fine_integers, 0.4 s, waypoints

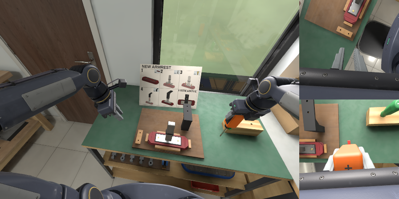R 413 -345 265, 27 0 -96, -1 -100 -1, 42. L 378 154 282, 8 -30 -95, -97 -25 -1, 21. Base. Camera 53 5 718, 70 5 -71, 6 -100 0
41323,-34487,26495,-31068,212,-4254,4186,37842,15409,28189,23180,-17903,3754,2060,0,0,0

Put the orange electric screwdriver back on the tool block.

47049,-49162,27264,-31141,779,-4328,3188,37835,15424,28179,23181,-17908,3743,2060,3,-2,-2
